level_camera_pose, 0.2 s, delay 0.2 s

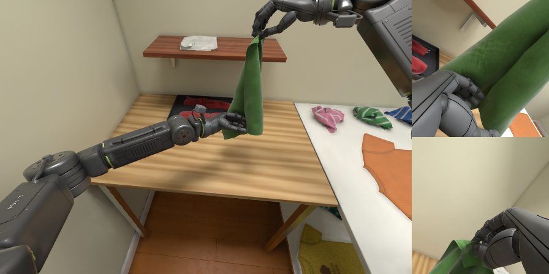R 129 124 473, -58 79 20, -71 -61 35, 0, tips 13 41 101, 19 50 105, 4 48 105, -10 44 102, -24 46 92. L 117 366 422, 96 14 -23, -20 -18 -96, 46, tips 13 -10 104, 18 -69 105, 3 -69 105, -10 -70 102, -23 -71 92. Base. Head 6 45. Camera 1471, 0 70 71, 100 0 0
R532531368442579520429439535000t500500500i500500500m500500500r500500500l500500500 L529592356596514477480482404046t500500500i500500500m500500500r500500500l500500500 B500500500 E500500

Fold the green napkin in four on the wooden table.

Rt504518490i498486494m500493497 L528592358596513474476482405052t500503500i500497500m500497500r500498500l500497500 E500501
